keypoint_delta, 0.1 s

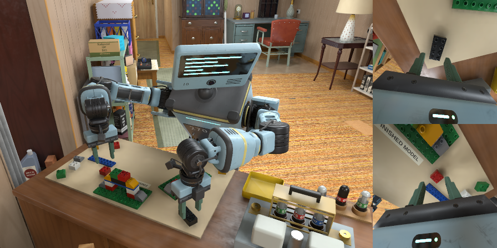R -312 594 866, 0 100 0, -83 0 -55, 48. L 15 622 622, -1 100 1, 82 0 57, 48. Base. Camera 682, 0 46 89, 100 0 0

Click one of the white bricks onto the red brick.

R452502514508501480491501518 L500500500 B500500500
